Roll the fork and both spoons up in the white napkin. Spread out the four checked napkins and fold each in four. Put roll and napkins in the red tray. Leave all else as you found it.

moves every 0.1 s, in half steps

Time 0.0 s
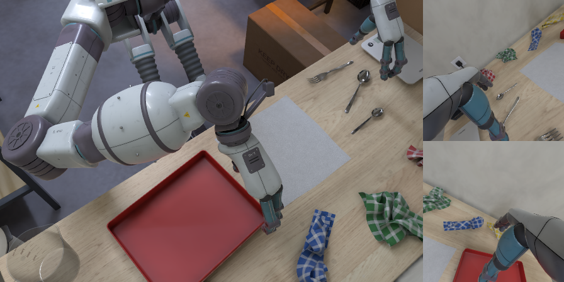C561 R520686321500600500547500412119t521486652i530630654m506630655e403680345 L608697430500600500454500589119t522514652i530370654m506370654e624706545

hold
B495500504
B482498513
B466496524
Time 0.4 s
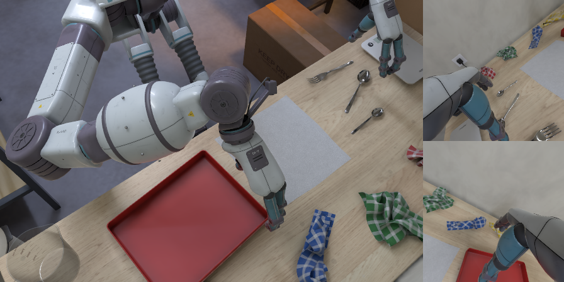C561 R522687323500600501548501412119t521486652i530630654m506630655e404680346 L609698433499600501452499588119t522514652i530370654m506370654e622706550

B454494532
B449494536
B453494534
B464496526
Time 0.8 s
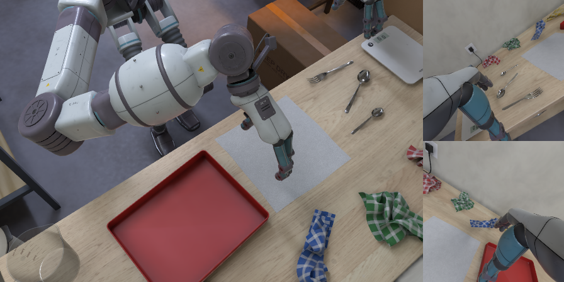C561 R528685351500600499557499418119t521486652i530630654m506630655e409680358 L602697470500600500443500582119t522514652i530370654m506370654e606706582

B480498514
hold
hold
hold
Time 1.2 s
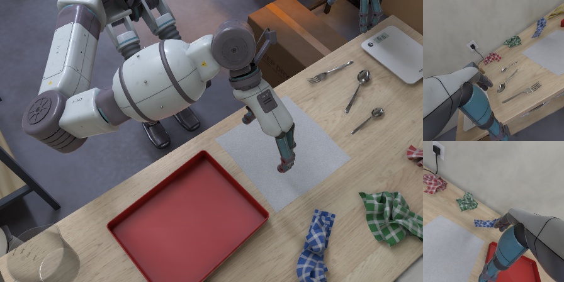C561 R529686353500600500558500419119t521486652i530630654m506630655e410680362 L601698473500600500442500582119t522514652i530370654m506370654e601706590

hold
hold
hold
hold
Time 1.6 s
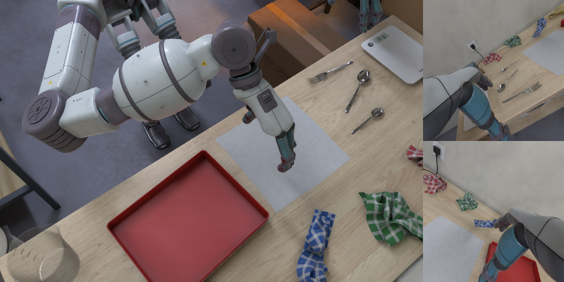C561 R529686354500600500558500419119t521486652i530630654m506630655e410680361 L601697474500600500442500581119t522514652i530370654m506370654e601706590

hold
hold
hold
R490500501500498500500t500502501i500498501m500498500 L501502490500498500500t500498501i500502501m500502500
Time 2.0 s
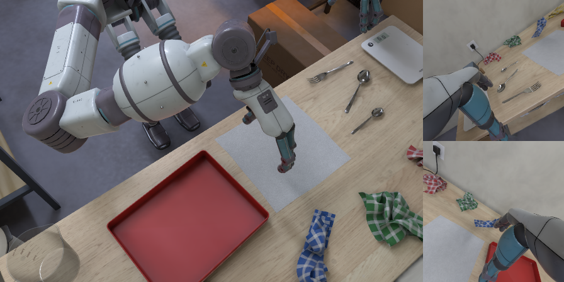C561 R529686354500600500558500419119t521486652i530630654m506630655e410680361 L601697474500600500442500581119t522514652i530370654m506370654e601706590

R480502500t500505501i500495501m500494500 L504504478500494500500t500495501i500505501m500506500
R472502499500496500500t500508501i500492501m500491500 L507506469500492500500t500492501i500508501m500509500
R470504501500494500500t500510501i500491500m500490500 L507506465500492500500t500490501i500509500m500510500
R464504501500494500500t500510500i500490500m500490500 L510508461500490500500t500490500i500510500m500510500
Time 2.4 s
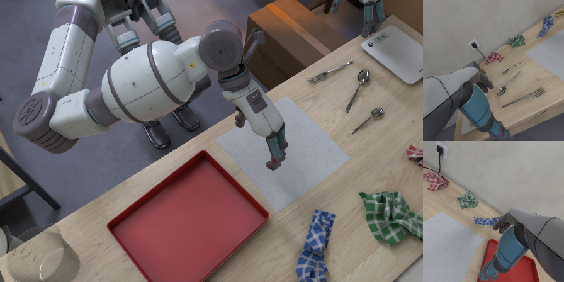C561 R523687354500600499561500421102t522497653i530619655m506620654e404681362 L603699467499600500437499578102t522503653i530381655m506381654e604707583

R462504502500494500500t500510500i500490500m500490500 L510510457500488500500t500490500i500510500m500510500
R458504502502492500500t500510500i500490500m500489500 L510512455500488498500t499490500i500510500m500511500e514504453
R456504502502492500500t500511500i500490500m500489500 L508512453500488498500t499489500i500510500m500511500e514492459
R454504502500492500500t500511500i500490500m500489500 L508510453498488498500t500489500i500510500m500511500e511500451
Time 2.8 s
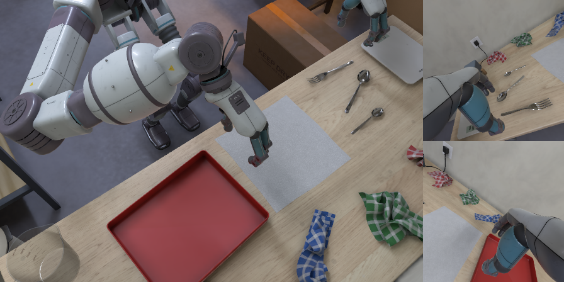C561 R514687354500600500565500424075t522510653i530605655m506606654e395683362 L605701457500600501431499572075t521490653i530394655m506394654e607708572

R455504504500492500500t500510500i500489500m500489500 L509512451498488500500t500490500i500511500m500511500e509512445
R457506504502492500500t500510500i500489500m500489500 L511514451498488500500t500490500i500511500m500511500e509504451
R458506502502492500500t500509500i500490500m500490500 L512516453500488498500t500491500i500511500m500511500e510492461
R459506504500492500500t500508500i500495500m500495500 L510514457500488498500t500491500i500511500m500511500e508496461
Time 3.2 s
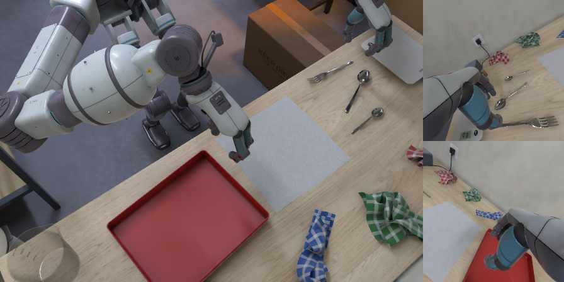C561 R505689355500600500570500428050t522522653i530592655m506592655e384684364 L607704447500600500424499566049t521478653i530409655m506409655e609709562

R461506504500492500500t500502500i500497500m500497500 L508514461500488498500t500491500i500506500m500505500e504510456
R465506505502492500500t500503500 L510514463498490500500t500497500i500501500m500501500e502514460
R469508505502494500500t500502499i500496499m500498499 L509516467498492500500t501494499i500507499m500503499e499512464
R475508508500494500500t500501500i500499500m500499500 L507516472500492498500t500500499i500502500m500502500e500510474
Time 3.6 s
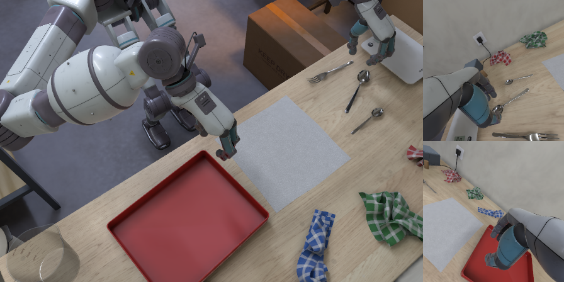C561 R498690357500600500573500432043t522526653i530589654m506590654e376685366 L609707439499600500420500560036t522471653i530416654m506414654e609711553

R477506508500494500500 L506516478500494498500t500497500m500502500
R479508508500494500500 L504516482500494500500t500492499i500504499m500502500
R481510506500494500500i500501500 L504520482500494500500t500501500i500499500m500501500
R483512506502494500500t500501500 L506522482t500500501i501500500
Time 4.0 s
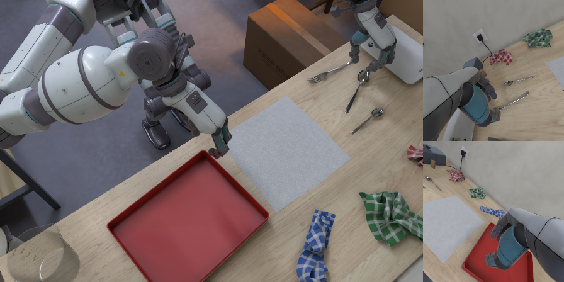C561 R494692358500600499576499435045t522525653i530590655m506590654e370686368 L610711435500600500417500556031t522468653i530417654m506415654e609713549

R483512508502494500500 L506522482500496498500t500503501i500497501
R483512508500494500500 L503522484500496500500i500499500
R485514509500494500500 L503524486500496500500
R485516507500494500500 L503524486498496500500
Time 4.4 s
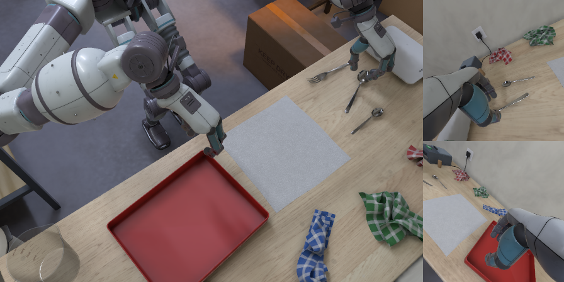C561 R490695360500600500579500439044t522526653i530590655m506590654e365687370 L611716432500600500416500554034t521469653i530415654m506415654e608715547

R485514507500494500500 L503524486498496500500
R487512507502494500500 L503522488500496500500
R489512507502494500500 L503520490
R489512505500496500500 L503518490500498498500
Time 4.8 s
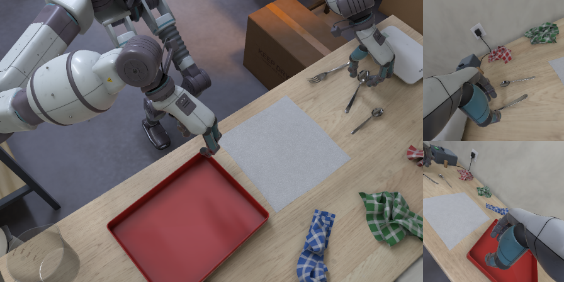C561 R488697361500600500582500442044t522526653i530590655m506590654e361688372 L611720430500600500415500552034t521469653i530415654m506415654e608718545

R491510505500496500500 L503518492500498498500
R496508504 L500514496500498500500
R498506502500498500500 L500510498
R498504502
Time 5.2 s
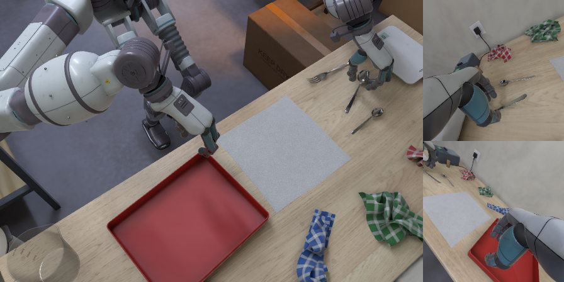C561 R487699362500600500583500444044t522526653i530590655m506590654e359689372 L611723429500600500414500551034t521469653i530415654m506415654e607719545

Re496494502
hold
hold
Lt500497500i500501500m500501500
L502504500t500498500i500499500m500499500
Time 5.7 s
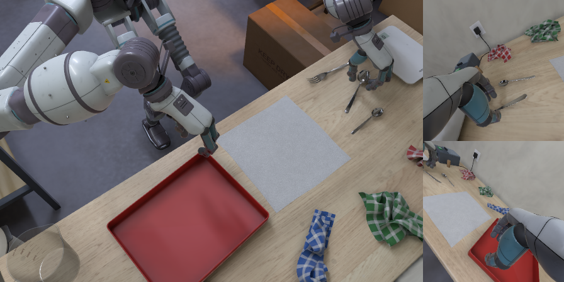C561 R487699362500600500583500444044t522526653i530590655m506590654e358688373 L611723429500600500414500551034t521469653i530415654m506415654e607719545

L500506500t500492498i500504499m500502499
L500510500t500499500i500501500m500501500
L500512500t500499500i500499500m500499500
L502512500t501493499i500504500m500502500
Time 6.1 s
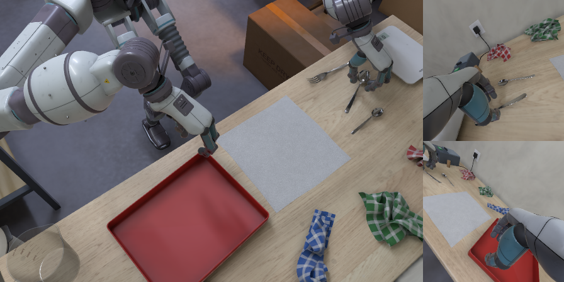C561 R487699362500600500583500444044t522526653i530590655m506590654e358688373 L612725429500600500414500551028t521465653i530417654m506416654e607720545

L500512500t501483496i500510498m500505499
L500512500t500502500i500499500m500499500
L500512500t499508502i500498501m500500501
L500510500m500500501
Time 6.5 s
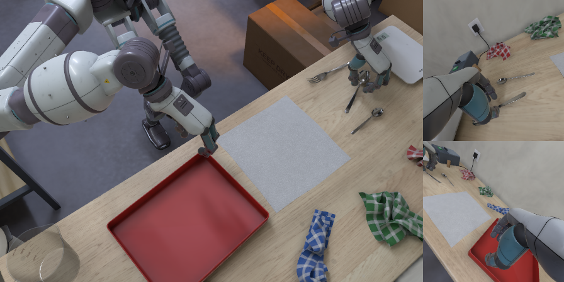C561 R487699362500600500583500444044t522526653i530590655m506590654e358688373 L612727429500600500414500551023t522461652i530419654m506417654e607721546

L500512500
L500512500
L500510500
L500508500
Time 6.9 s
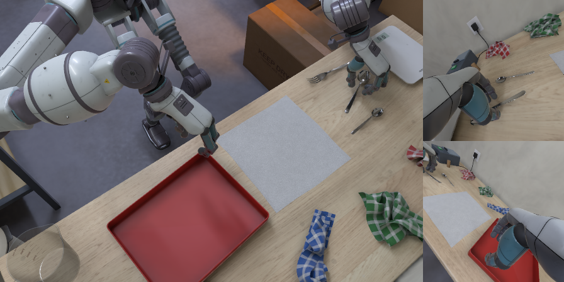C561 R487699362500600500583500444044t522526653i530590655m506590654e358688373 L612729429500600500414500551026t521465653i530419655m506419654e606722547

L500508500
L500508500
L502506500
L502506500
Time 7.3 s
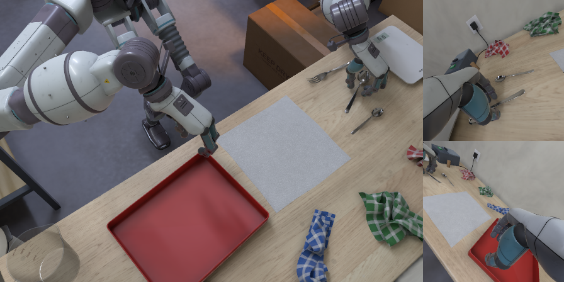C561 R487699362500600500583500444044t522526653i530590655m506590654e358688373 L612731429500600500414500551026t521465653i530419655m506419654e606722548

L500506500e502496504
hold
L500504498
L500506498
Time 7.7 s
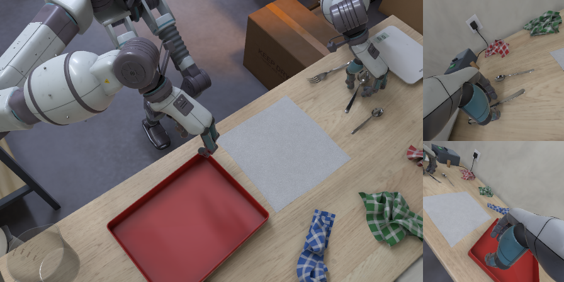C561 R487699362500600500583500444044t522526653i530590655m506590654e358688373 L612732429500600500414500551026t521465653i530419655m506419654e606722548

L500508500
hold
L500504500
L500500500
hold
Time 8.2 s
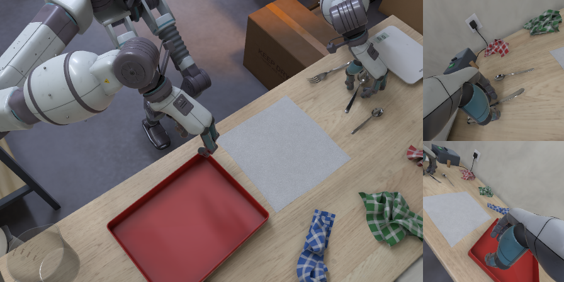C561 R487699362500600500583500444044t522526653i530590655m506590654e358688373 L612733429500600500414500551026t521465653i530419655m506419654e606722548

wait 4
Lt500496500i500503500m500502500
Lt500493500i500505500m500505500
Li500505500m500505500
Lt500494500i500505500m500505500
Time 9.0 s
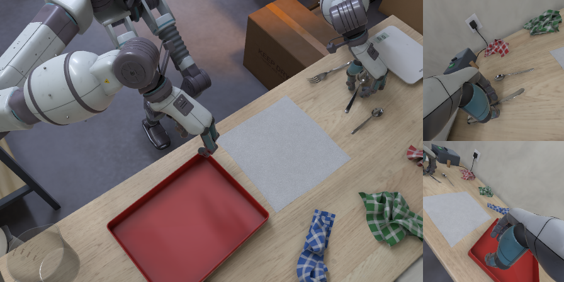C561 R487699362500600500583500444044t522526653i530590655m506590654e358688373 L612733429500600500414500551016t521460654i530423655m506423655e606722548

Lt500495500i500505500m500505500
Lt500495500i500506500m500505500
Lt500494500i500506500m500505500
Lt500494500i500506500m500505500
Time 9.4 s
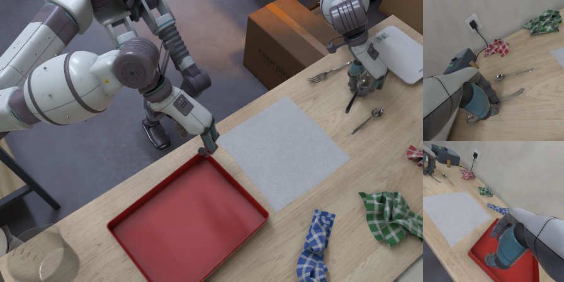C561 R487699362500600500583500444044t522526653i530590655m506590654e358688373 L612733429500600500414500551005t521455654i530429655m506429655e606722548

Lt500499499i500501499m500505500
Lt500497499i500503499m500501500
Lt501489497i500507498m500502499
Lt502483495i499511497m500503498
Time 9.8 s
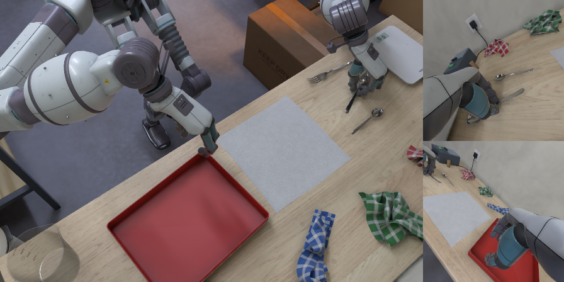C561 R487699362500600500583500444044t522526653i530590655m506590654e358688373 L612733429500600500414500551004t521455654i530430655m506431655e606722548

Lt502480493i499514495m500505497
hold
hold
L500494500
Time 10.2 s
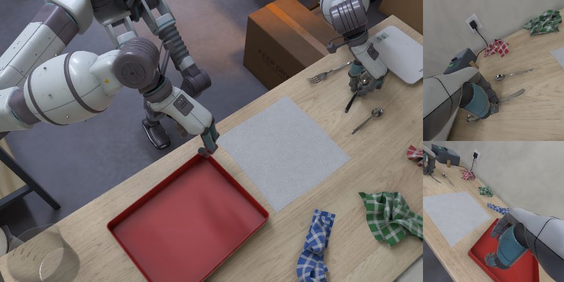C561 R487699362500600500583500444044t522526653i530590655m506590654e358688373 L612733429500600500414500551001t521453654i530431655m506431655e606722548

L500488500
L498482498
L498480498
L496476498
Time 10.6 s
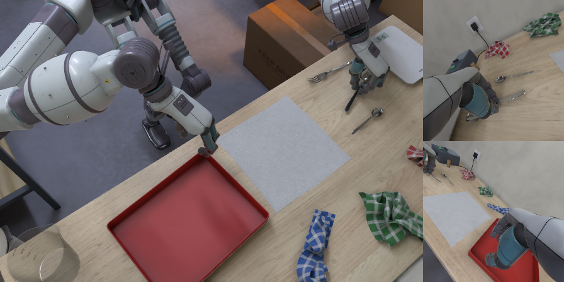C561 R487699362500600500583500444044t522526653i530590655m506590654e358688373 L612730428500600500414500551001t521452654i530431655m506431655e606721547

L492474497
L481472490500504500500
L471472485500506500500
L469476485500508500500
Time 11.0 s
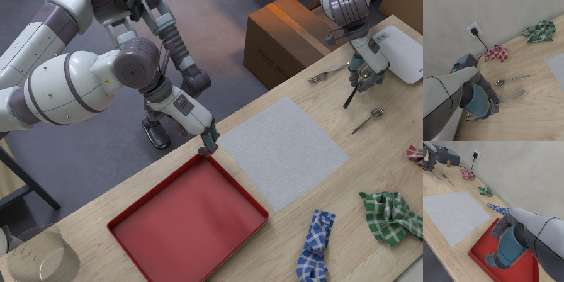C561 R487699362500600500583500444044t522526653i530590655m506590654e358688373 L609725427500600500415500553001t521452654i530431655m506431655e607720543

L475480486500506500500
L487488493
L496496498
L500500500
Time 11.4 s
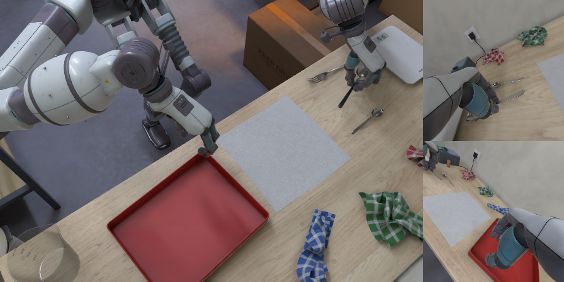C561 R487699362500600500583500444044t522526653i530590655m506590654e358688373 L605721425500600500417500555001t521452654i530431655m506431655e607720540

hold
L496500498500502500500
L483500488500504500500
L466500479500506500500
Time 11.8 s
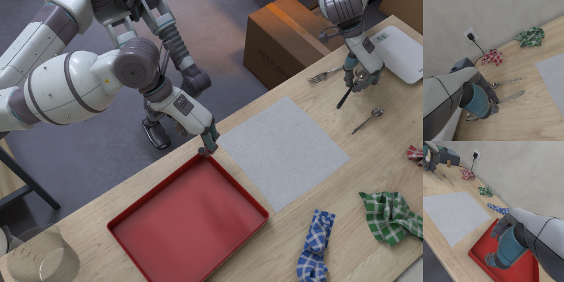C561 R487699362500600500583500444044t522526653i530590655m506590654e358688373 L602721423500600500418500557001t521452654i530431655m506431655e607720539

L451500469500508500500e496504461
L441500462500510500500e496500455
L432498457500512500500e502484454
L426500455500512500500e501480450
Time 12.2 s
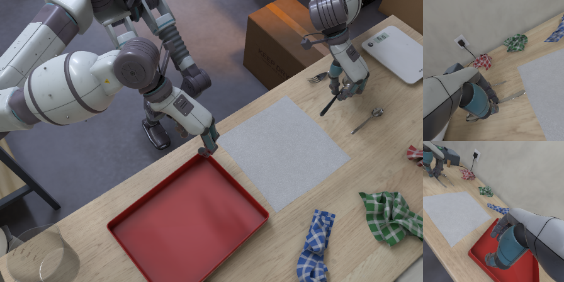C561 R487699362500600500583500444044t522526653i530590655m506590654e358688373 L589721416500600500422500563001t521452654i530431655m506431655e606720530

L422498450500512500500e495486441
L418500450500514500500e497478442
L418502450500514500500e496480439
L420500450500514502500e490488437
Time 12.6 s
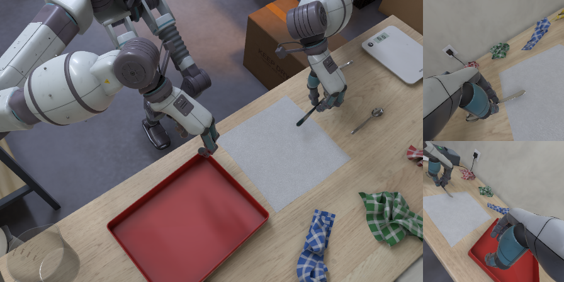C561 R487699362500600500583500444044t522526653i530590655m506590654e359688373 L572722405501600500429501570001t521452654i530431655m506431655e605716517

L422500452500512502500e492478441
L428498455500512502500e491472445
L433498460500510500500e487486447
L439500464500510500500e483500448
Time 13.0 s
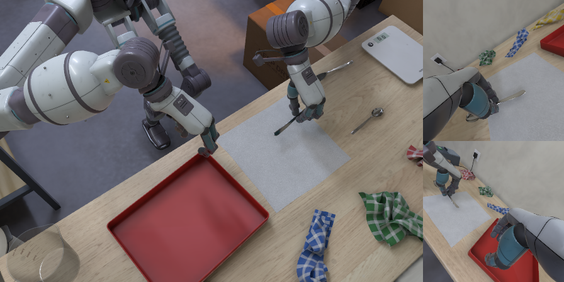C561 R487699362500600500583500444044t522526653i530590655m506590654e358688373 L557721396501600500434500576001t521452653i530431655m506431655e603712504

L443504466498510500500e480506452
L445510469498508502500e480508456
L446512471500508502500
L450516473500506500500
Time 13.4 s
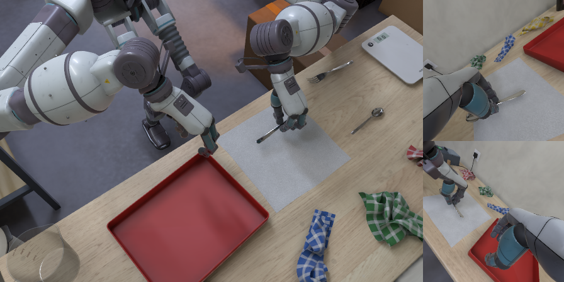C561 R487699362500600500583500444044t522526653i530590655m506590654e359688373 L546723390500600500439500580001t521452653i530431655m506431655e598713495

L462518478500506500500
L473520483
L487520493
L494520497
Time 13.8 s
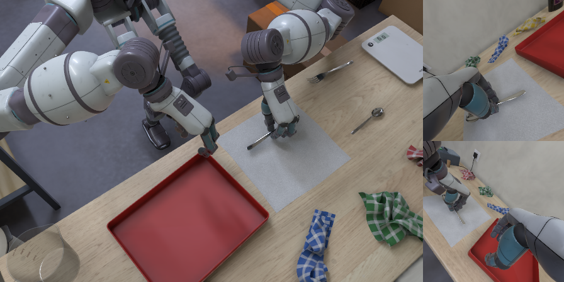C561 R487699362500600500583500444044t522526653i530590655m506590654e358688373 L541728387500600500441500581001t521452653i530431655m506431655e595716490

L498520500
L500520500
L500520500
L500514500
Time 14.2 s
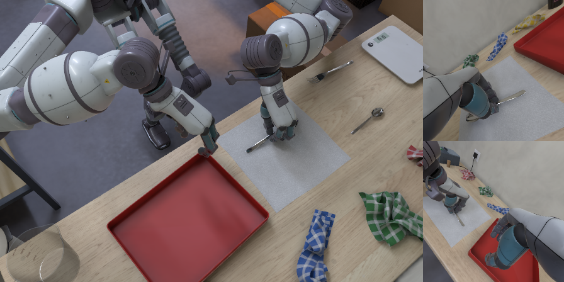C561 R487699362500600500583500444044t522526653i530590655m506590654e358688373 L541731387500600500441500581001t521452653i530431655m506431655e595718491

L500508500
hold
Lt502483495m501506497
hold
